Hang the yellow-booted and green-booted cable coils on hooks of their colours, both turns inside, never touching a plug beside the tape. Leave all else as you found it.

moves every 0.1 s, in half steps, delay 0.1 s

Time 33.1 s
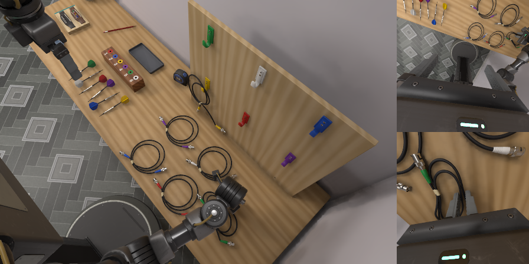C563 R523733294502600501579498562010e459679250 L421608352500600500572500431110e377537395

R500500500500500500497
hold
hold
hold
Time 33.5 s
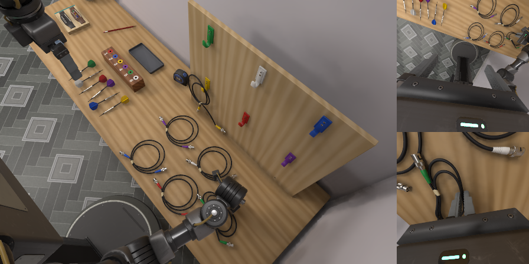C563 R523733294502600501579498562008e459679250 L421608352500600500572500431110e377537395

R499500499500500500497
R499500499500500500505
R500500500500500500505
hold
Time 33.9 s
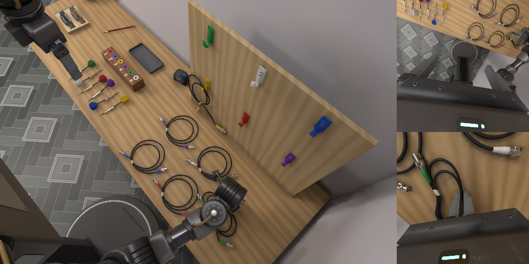C563 R523733294502600501579498562006e459679249 L421608352500600500572500431110e377537395

R500500500
hold
hold
hold
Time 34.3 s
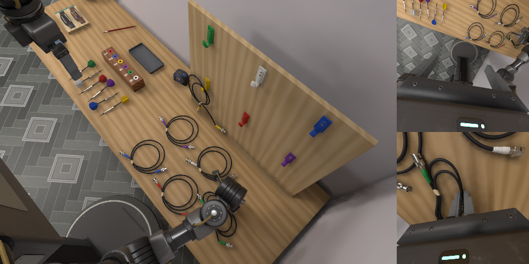C563 R523733294502600501579498562007e459679249 L421608352500600500572500431110e377537395

hold
hold
hold
hold
